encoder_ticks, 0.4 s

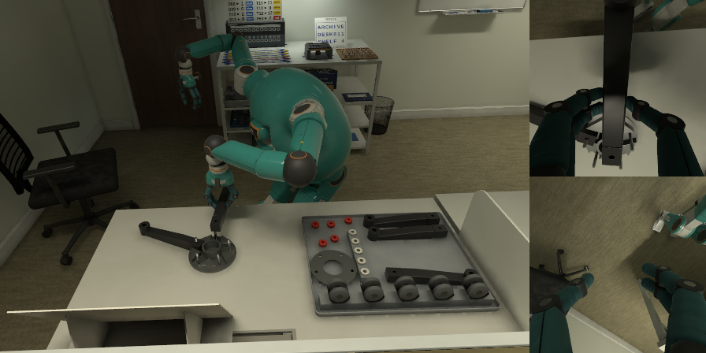R joints 114 138 -85 130 108 -88 -94, 284 -472 193, 1 0 -100, -35 94 0, 67, tips 0 -43 145, 12 41 147, -12 42 147. L joints 96 80 -66 127 -87 83 -144, 414 207 96, -2 -5 -100, -83 55 -1, 26, tips 0 17 145, 12 -25 146, -12 -25 146. Torso joints 377. Base. Camera 732 1146 872, -38 -73 -56, -88 48 -3
3350,3619,1082,3522,3272,1051,981,67,0,-43,145,12,41,147,-12,42,147,3139,2953,1292,3491,1061,2991,413,26,0,17,145,12,-25,146,-12,-25,146,377,0,0,2048

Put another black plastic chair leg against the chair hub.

3350,3619,1082,3522,3272,1051,980,67,0,-43,145,12,42,147,-12,42,147,3115,2952,1290,3491,1035,2957,392,11,0,-8,133,12,-3,139,-12,-2,138,377,0,0,2048
